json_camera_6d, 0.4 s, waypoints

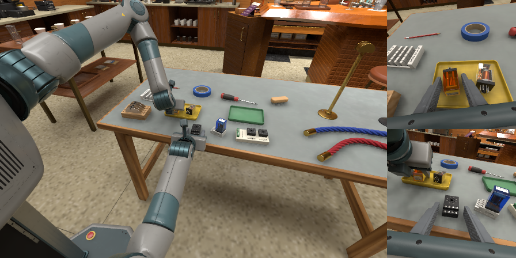R 9 13 832, 19 -24 95, 98 13 -16, 62. L -92 -111 977, 10 1 100, 99 7 -10, 51. Camera 563, -1 -77 -64
{"right": {"position": [0.009, 0.013, 0.832], "rotation": [0.082, -0.962, -0.262, 0.979, 0.127, -0.161], "gripper": 0.062}, "left": {"position": [-0.092, -0.111, 0.977], "rotation": [0.072, -0.997, 0.001, 0.993, 0.071, -0.097], "gripper": 0.051}}

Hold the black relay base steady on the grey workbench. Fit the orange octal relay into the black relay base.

{"right": {"position": [0.009, 0.013, 0.832], "rotation": [0.082, -0.962, -0.261, 0.979, 0.128, -0.161], "gripper": 0.047}, "left": {"position": [-0.093, -0.111, 0.977], "rotation": [0.071, -0.997, 0.001, 0.993, 0.071, -0.098], "gripper": 0.042}}
